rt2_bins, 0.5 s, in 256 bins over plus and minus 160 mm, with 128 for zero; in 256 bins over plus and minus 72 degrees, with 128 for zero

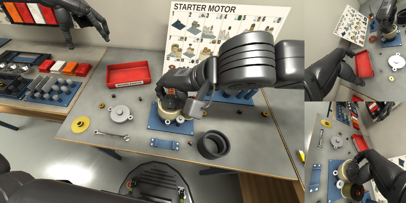R 357 4 949, 3 1 -100, 52 85 3, 47, tips 15 14 124, 24 76 125, 6 77 125, -10 42 56, -22 42 51. L 459 278 1064, 0 -1 -100, -57 82 0, 94, tips 15 8 124, 23 -101 126, 7 -102 126, -10 -41 66, -22 -39 60. Base. Camera 138 15 1269, 53 12 -84, 17 -98 -2

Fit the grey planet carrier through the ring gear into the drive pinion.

0 128 129 126 128 128 128 130 127 120 129 129 132 128 128 132 129 128 128 128 128 128 128 128 128 128 128 128 128 5 128 128 128 128 128 128 128 128 128 128 128 128 128 128 128 128 128 128
